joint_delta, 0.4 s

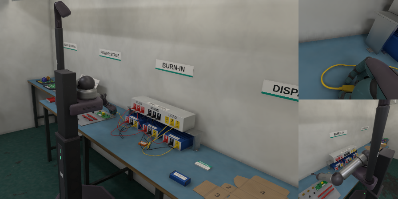R joints -81 106 -65 62 47 33 103, 553 394 16, 27 26 -93, 68 -73 0, 11, tips 17 28 125, 15 65 125, 7 43 74, -10 40 66, -22 39 60. Torso joints 856. Base. Camera -727 -1517 887, 65 70 -29, 74 -67 5

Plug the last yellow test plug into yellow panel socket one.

R505498515492474494517505t493495500i501500500m500500499r500500499l500500500 B500500500
